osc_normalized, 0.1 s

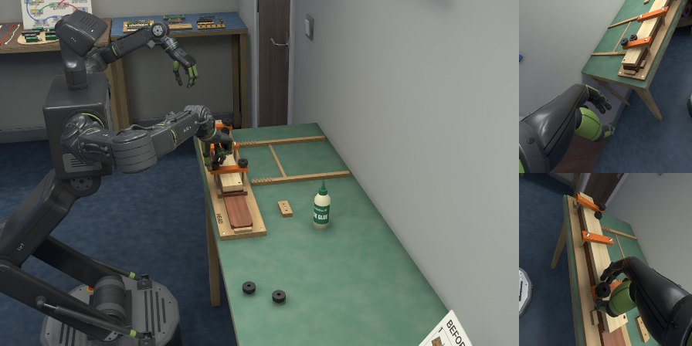R 404 -161 103, 0 -1 -100, 62 78 -1, 37, tips 15 21 124, 24 73 125, 6 72 125, -10 40 66, -21 39 59. L 370 439 152, 0 0 -100, -82 57 0, 26, tips 15 -26 124, 24 -67 126, 6 -67 126, -10 -40 66, -21 -39 59. Base. Camera 234 -1685 916, 17 86 -48, 98 -20 0

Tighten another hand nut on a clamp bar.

[0.000, -0.003, 0.000, -0.001, 0.002, 0.252, 0.22, 0.000, 0.000, 0.000, 0.000, 0.000, 0.000, 0.000, 0.000, 0.000, 0.000, 0.000, 0.000, 0.000, 0.000, 0.000, 0.000, 0.000, 0.000, 0.000, 0.000, 0.000, 0.45, 0.000, 0.000, 0.000, 0.000, 0.000, 0.000, 0.000, 0.000, 0.000, 0.000, 0.000, 0.000, 0.000, 0.000, 0.000, 0.000, 0.000, 0.000]
